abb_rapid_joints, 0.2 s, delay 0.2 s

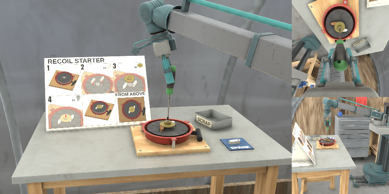R joints -33 102 268 261 -13 -111 134, 853 469 1100, -2 -27 -96, 97 -24 4, 32. Torso joints 624. Camera -147 705 1341, 95 -14 -29, -15 -99 1
MoveAbsJ [-33.3,101.9,267.9,261.1,-13.2,-111.4,133.6], vmax, fine, tool0;
g_MoveTo 32.2;
Set_torso [624.1];

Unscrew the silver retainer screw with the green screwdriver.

MoveAbsJ [-34.5,102.1,244.4,237.9,-17.8,-98.6,77.4], vmax, fine, tool0;
g_MoveTo 23.0;
